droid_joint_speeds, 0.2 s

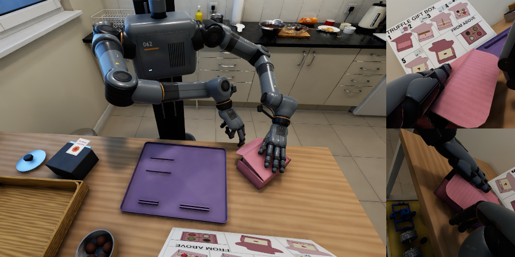R joints 84 13 -93 102 43 -75 97, 435 211 902, -4 -2 -100, 94 34 -5, 96, tips 17 -13 122, 29 106 124, 6 107 125, -13 40 67. L joints 2 66 -14 110 81 -35 -10, 564 302 882, 17 -28 -94, -85 45 -28, 29, tips 58 -103 74, 33 -144 96, 6 -154 100, -22 -144 97. Torso joints 657. Camera 884 -88 1481, -66 18 -73, 27 96 -1

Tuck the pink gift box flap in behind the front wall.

[0.00, 0.00, 0.00, 0.01, 0.00, 0.00, 0.00, 0.00, 0.000, 0.000, 0.000, 0.000, 0.000, 0.000, 0.000, 0.000, 0.000, 0.000, 0.000, 0.000, -0.06, -0.01, 0.00, 0.02, -0.07, 0.10, -0.04, 0.72, 0.000, 0.000, 0.000, -0.002, 0.006, 0.005, 0.000, 0.000, 0.000, 0.000, 0.000, 0.000, 0.000]
